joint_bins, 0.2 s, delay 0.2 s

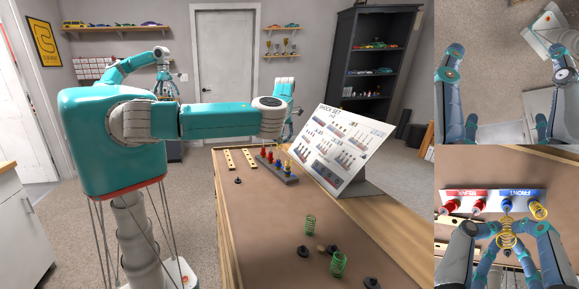R joints 76 49 -54 69 -98 101 8, 570 -301 1028, -1 -1 -100, -90 -43 1, 20, tips 0 -17 122, 17 0 122, 0 17 122, -17 0 122. L joints 96 86 -65 114 -63 103 -37, 368 330 1179, -1 0 -100, 0 -100 0, 126, tips 0 73 123, 73 0 123, 0 -73 123, -73 0 123. Torso joints 471. Base. Camera -101 -763 1327, 55 74 -37, 79 -61 -4

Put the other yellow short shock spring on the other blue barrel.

126 128 127 128 127 126 128 11 128 128 128 128 128 128 128 128 128 128 128 128 128 127 128 128 128 128 129 255 128 128 128 128 128 128 128 128 128 128 128 128 128 128 128 128
